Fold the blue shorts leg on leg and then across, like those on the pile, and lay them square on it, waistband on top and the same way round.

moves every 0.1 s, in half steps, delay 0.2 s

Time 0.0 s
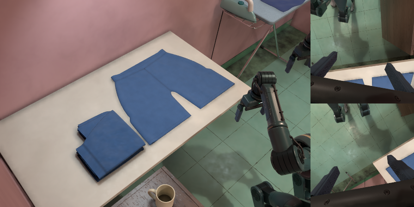C549 R672740508500600500405500468110e739703477 L609752449499600500405499469110e614714376

hold
R500496500 L500496500
R500484500e500484500 L500484500e500484500
R500468500e500466500 L500468500e500466500
R500454500e500458500 L500454500e500456500
R500446500e496460501 L500446500e502454502
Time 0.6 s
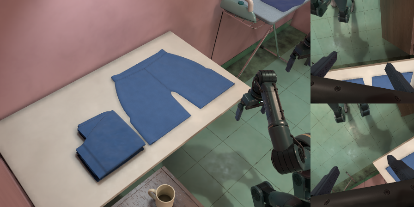C549 R672737508500600500405500468110e738702477 L609749449499600500405499469110e614713376

R500454500e498460500 L500452500e502458502
R500462500e500460500 L500462500e500460500
R500462500e500460500 L500464500e500462500
R500460500e500460500 L500460500e500460500
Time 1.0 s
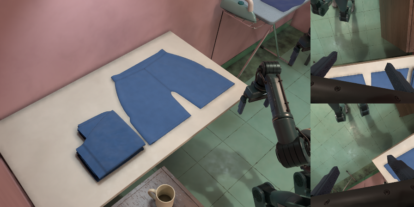C549 R672727508500600500405500468110e738693477 L609739449499600500405499469110e614703376

R500460500e500460500 L500460500e500460500
R500462500e500458500 L500462500e498460500
R500470500e504456501 L500470500e496462499
R500484500e504470501 L500484500e497476496
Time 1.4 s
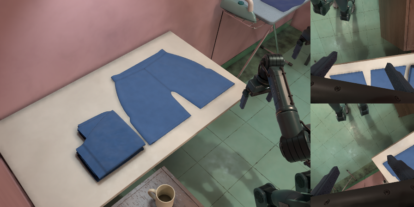C549 R672718508500600500405500468110e738684477 L609730449499600500405499469110e614694376

L500496500
hold
hold
hold
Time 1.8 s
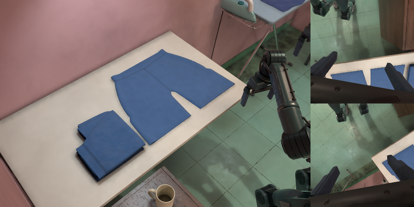C549 R672715508500600500405500468110e739678477 L609727449499600500405499469110e614689376

hold
B502501504
B508504512
B515508522
B522512533
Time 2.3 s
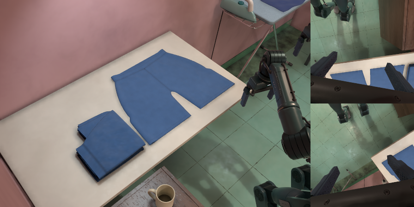C549 R671715508500600500406500467110e738678478 L608727449499600500405499468110e614689376

B529516543
B534520552
B539523560
B542525566
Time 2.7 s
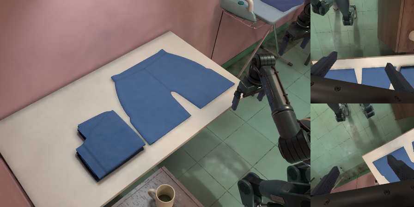C549 R652715510500600500410500457110e725678486 L596727444499600500409499458110e610689373

R500500500 B546527572
B548528575
B549529577
B550530578
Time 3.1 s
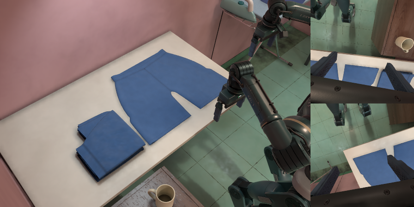C549 R616715508500600500421500439110e694678499 L575727432499600500420499440110e604689365

B549530577
B548529575
B546528572
B543525566
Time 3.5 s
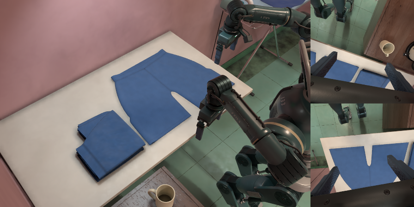C549 R577715497500600500437500422110e655678507 L555727414499600500437499423110e599689356

B539523560
B534519552
B528516544
B522512534
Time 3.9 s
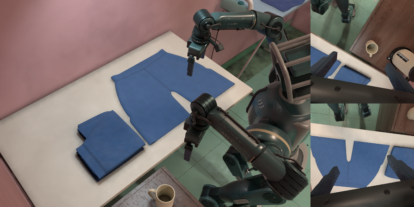C549 R547715481501600500454500411110e620678505 L542727395499600500453499412110e596689346

B515509524
B508504513
hold
hold
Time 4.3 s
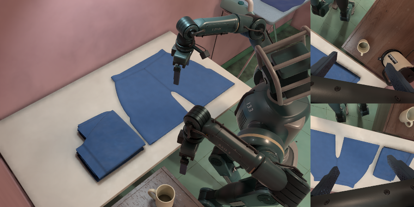C549 R534715471501600500462500407110e602678501 L537727385500600500461500408110e596689341

hold
hold
hold
hold
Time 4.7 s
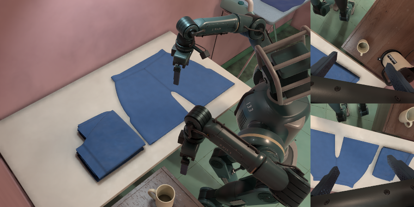C549 R535715471500600500462500407110e601678501 L538727385499600500462499408110e596689341

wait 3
B501500500
hold
hold
B502500500
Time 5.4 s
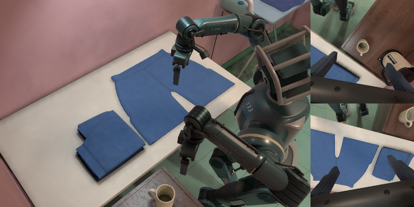C549 R534715471500600500462500407110e601678501 L537727385499600500462499408110e596689341

B503500500
B504500500
B504500500
B505500501
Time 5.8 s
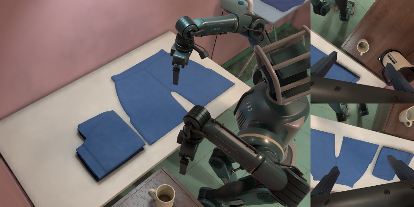C549 R534715471500600500462500407110e600678502 L537727385499600500462499408110e595689341

B506500501
B507500500
B507500500
B508500501
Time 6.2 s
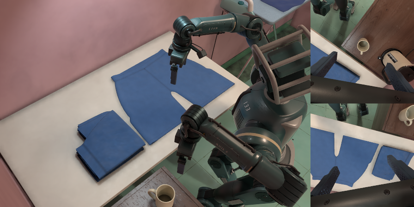C549 R532715472500600500463500407110e598678502 L535727386499600500462499408110e594689342

B509500501
B509501500
B509501500
B510500501
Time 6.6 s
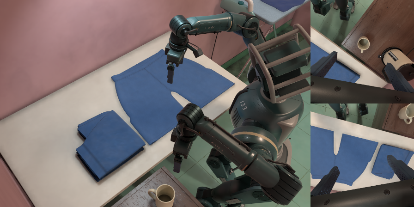C549 R528715473500600500463500407110e595678504 L532727387499600500462499408110e590689343

B511500501
B511500501
B510500501
B510500501
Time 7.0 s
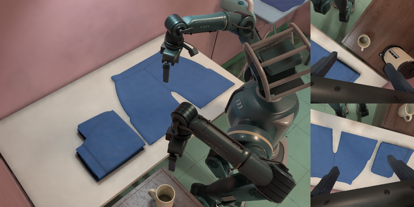C549 R524715474500600500463500407110e590678505 L528727388499600500462499407110e586689344

B511500500
B511500500
B510501501
B510501501
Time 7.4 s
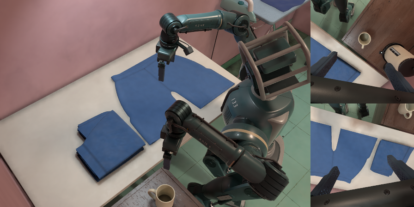C549 R520715476500600500463500407110e586678507 L523727390499600500462499407110e582689346

B510500500
B509500500
B509500501
B508500501
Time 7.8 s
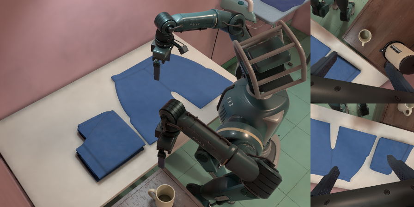C549 R515715477500600500463500407110e582678508 L519727391499600500462499407110e578689347

B508500501
B507500500
B506500500
B505500500
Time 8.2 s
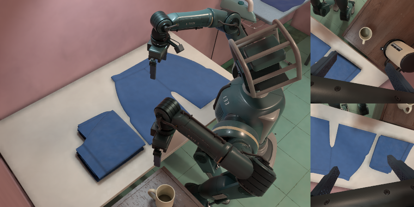C549 R512715478500600500463500407110e578678509 L516727392499600500463499407110e575689349

B504500500
B504500500
hold
B502500501
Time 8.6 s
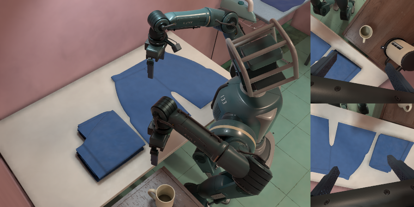C549 R510715479500600500463500407110e576678510 L514727393499600500463499407110e573689349

hold
hold
hold
hold
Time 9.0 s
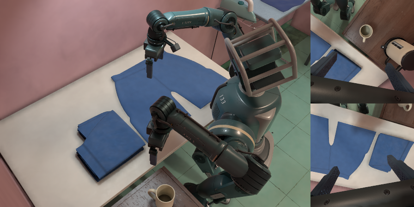C549 R509715479500600500464500407110e575678511 L513727393499600500463499407110e572689350

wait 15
R494510509500502502500
R487520519503504504496e494504525
R485528527505504505500e490508536
R481530532505504505493e492508536
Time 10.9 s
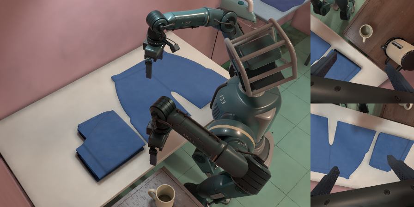C549 R508716480500600500463500407110e575678511 L513727393499600500463499407110e572689350

R478534534505506507500
R474540537506508509496
R471546544506508509500e494510534
R470548548506508509496e489514539
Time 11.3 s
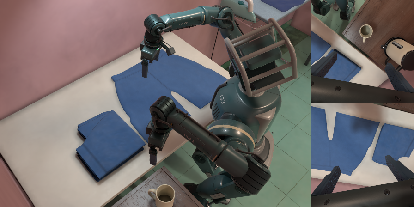C549 R504723488495600505459502409099e573679518 L513727393499600500463499407110e572689350

R466552551506508511500
R465554553508510513496
R464558557510510512500e486522535
R462562560508510513496e481528542
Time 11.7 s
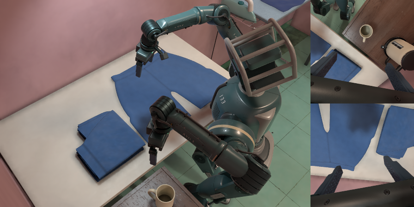C549 R497735498487599510453503412091e571682525 L513727393499600500463499407110e572689350

R462562562508510513500e481530540
R461562564508512513496e480532536
R461564564508512513500e478536534
R459566564510510512496e476542535
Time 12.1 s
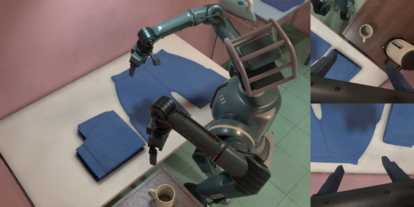C549 R488748512479596518446504416083e568687533 L513727393499600500463499407110e572689350

R460564562510510512500e476548535
R460564562509512515496e477546529
R460562562509512515500e479548528
R462560560510510512496e478552524
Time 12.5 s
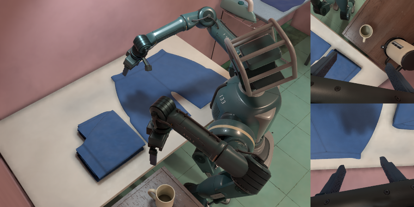C549 R479763526472592527438504421075e563696541 L513727393499600500463499407110e572689350

R464560557508510513500e479550518
R466558557508510513496e479554518
R467552553508508511500e482550513
R468548548508508511496e483548509
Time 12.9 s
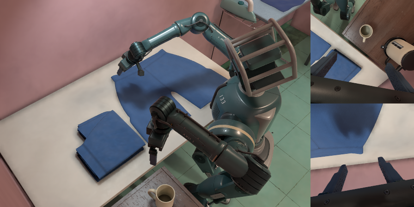C549 R472774537467588534432503426070e558707546 L513727393499600500463499407110e572689350

R471544544508508509500
R475542541506508509496
R478538536506506509500e491538504
R479534532505504507496e491544506
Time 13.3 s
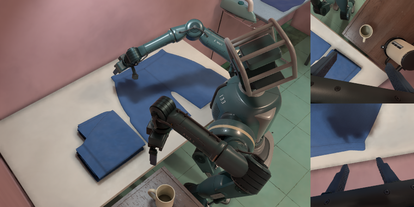C549 R464786549463583542427502432059e554718548 L513727393499600500463499407110e572689350

R482528526503504506500
R487520521503504506500
R494510511
hold
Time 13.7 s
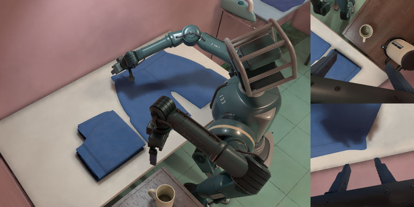C549 R460793556460579546425500434055e552727549 L513727393499600500463499407110e572689350

hold
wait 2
L497502496502500500500
L495506493504498501500
L492512489509496503500
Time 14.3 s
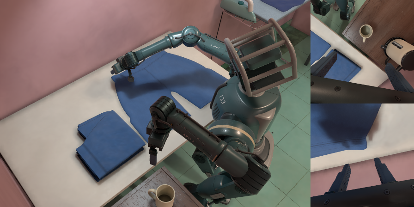C549 R459794557460579546424500435055e551728548 L513727393499600500463499407110e572689350

L489516486513494504500
L485522482515492503500e496542466
L479530484517492505500e491552463
L475536486519494505500e487560464
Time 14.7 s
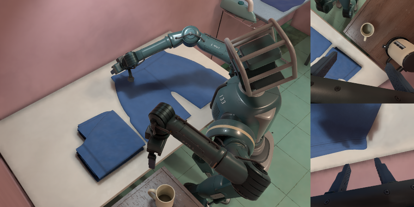C549 R459794557460579546424500435055e551728548 L511729391498600506465505406110e573693346

L472542491521494504500e483568462
R498500500 L467546500523494504500e476574466
L463552511525498504500e466582470
L460554526525500504500e457586477
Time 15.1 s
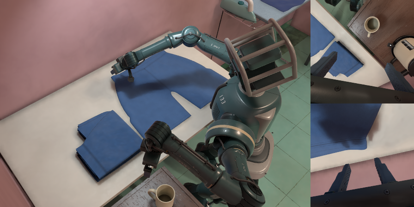C549 R459794557460579546424500435055e551728548 L506737388494598520470517406110e570706338

L457554542523502504500e447584487
L458554560521508504500e437582497
L461550578521512502500e428578507
L468548595516514501500e420568518
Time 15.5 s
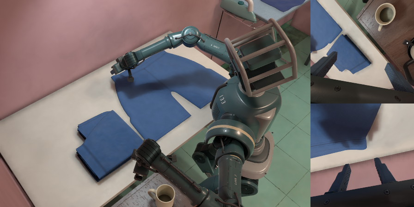C549 R459794557460579546424500435055e551728548 L497749393491592538470534411110e561725333

L481550609511516496500e413562534
Re500498498 L496550613506520491500e412546544
L510548614500522490500e414530550
L522544612493524493500e415518560
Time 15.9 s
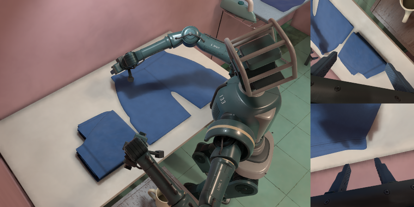C549 R459794557460579546424500435055e551728548 L490760412496586550461545420110e543741337

L531542604489526494500e420504565
L536538597485526497500e425490570
L536534587482524501500e432480573
Re500500500 L535532573479520506500e444470571
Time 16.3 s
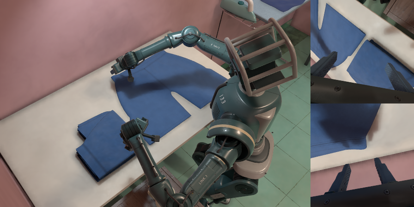C549 R459794557460579547424500435055e551728548 L494770437511588546450545426110e524745350

L535532559477520508500e453466567
L531530545477518510500e463460564
L525528536477516510500e469456565
L519524525478512512500e476456561
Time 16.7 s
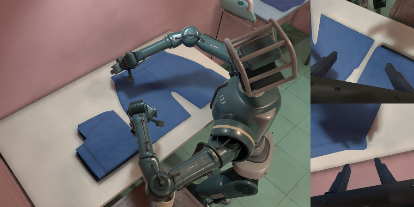C549 R459794557460579547424500435055e551728548 L502777453515594530437532429110e511739366

L513520518478510514500e483458552
L510516510482510513500e489464543
L505514505486508511500e494468536
L502510502487504508500e495476531
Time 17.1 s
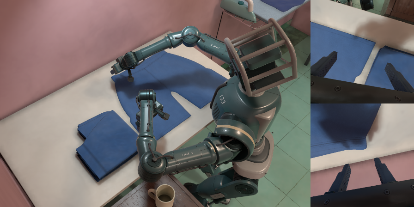C549 R459794557460579547424500435055e551728548 L506783460508599511428514432110e506729379

L502508502489504508500e498478521
L500506500
L500502500498500502500
hold
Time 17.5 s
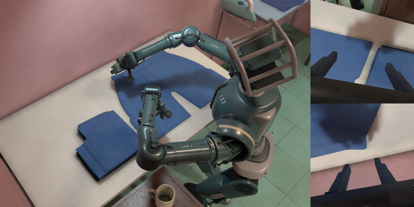C549 R459794557460579547424500435055e551728548 L507785461501600501424501435110e505724386

L500500500
hold
hold
R500506502500500500495 L500508500500500500488
R498510502 L498518500500502500476
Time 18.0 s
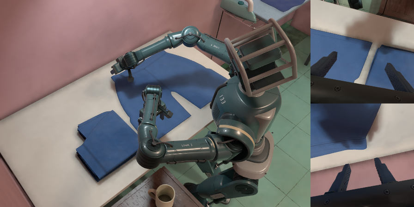C549 R459794557460579546424500435055e551728548 L507786461500600500424500435110e505723386

R497512505 L498522500
R496512503 L498522500500500500473
R497512505 L498522500
R499512504 L498522502500500500479
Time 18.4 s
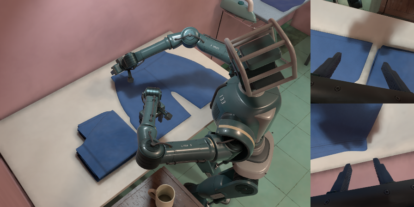C549 R459796557460579546424500435050e551729548 L507789461500600500424500435088e504725387

R498512502 L498522502
R496512503 L498520500500500500484
R497512505 L498522498
R497512505 L498522500
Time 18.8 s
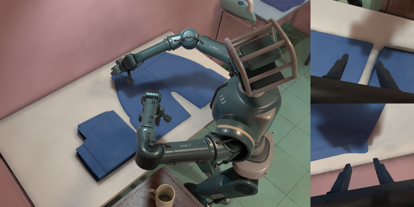C549 R458799558460579546424500435050e550731547 L506794461500600500424500435058e503727387

R498512502 L498520500
R498512502e498516502 L498520500
R496514503e496524503 L498524500
R499518504e498520502 L500526500
